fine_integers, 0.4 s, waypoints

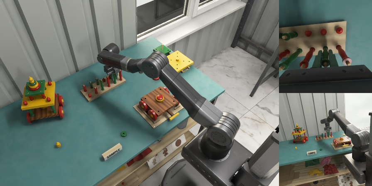R 793 97 64, 1 0 -100, -6 -100 0, 18. Base. Camera -104 663 1131, 49 -43 -76, -66 -75 0
79297,9749,6392,-31379,951,-80,1783,0,0,0

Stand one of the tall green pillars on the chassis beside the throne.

76968,8484,9633,-31379,949,-79,995,12,-1,1
